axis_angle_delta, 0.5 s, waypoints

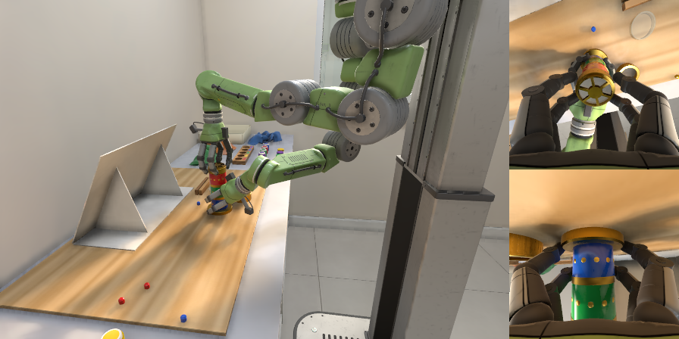R 504 -84 836, 69 -39 -61, 49 87 0, 79, tips 19 -49 146, 18 46 146, -18 23 143, -18 -25 144. L 496 -80 963, -1 0 -100, -31 -95 0, 53, tips 20 35 146, 18 -34 146, -18 -31 146, -18 32 146. Base. Camera 232 729 1260, 16 -93 -34, -99 -16 -2

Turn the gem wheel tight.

right position: 0.0 0.0 -0.1; rotation: -0.76 0.63 0.14 0.5; gripper: 6.5; thumb: 0.0 0.1 0.1; index: 0.0 -0.5 0.1; middle: 0.0 1.6 0.3; ring: 0.0 -1.4 0.2
left position: 0.2 0.0 0.1; rotation: 0.00 0.00 1.00 63.7; gripper: 5.9; thumb: -0.1 0.3 0.1; index: 0.0 -0.4 0.0; middle: 0.0 -0.7 0.1; ring: 0.0 0.6 0.1
base: 0.0 0.0 0.0
